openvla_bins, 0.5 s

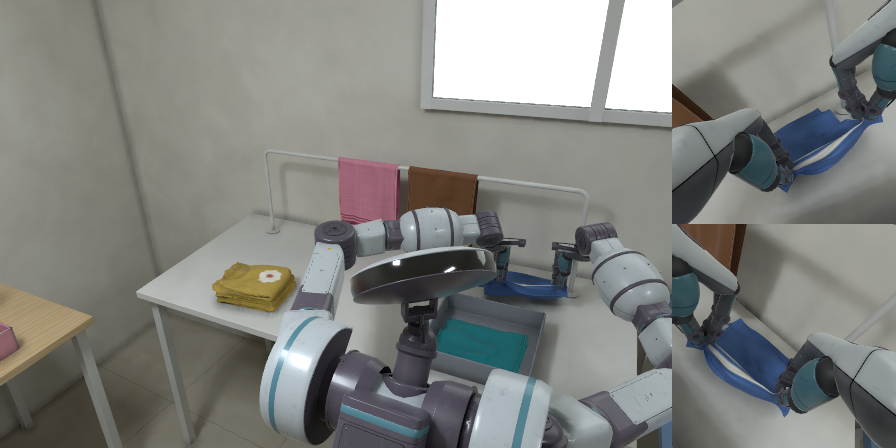R 699 180 1612, -4 88 47, 17 -46 87, 0, tips 20 50 154, 30 65 155, 6 65 154. L 532 165 1665, 13 90 42, -42 43 -80, 0, tips 20 -46 154, 30 -62 155, 6 -61 154. Base. Camera 1816, -4 -90 -44

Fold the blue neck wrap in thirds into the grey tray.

122 102 120 132 137 133 0 128 128 128 128 128 128 128 128 128 122 100 123 129 131 126 0 128 128 128 128 128 128 128 128 128 128 128 128
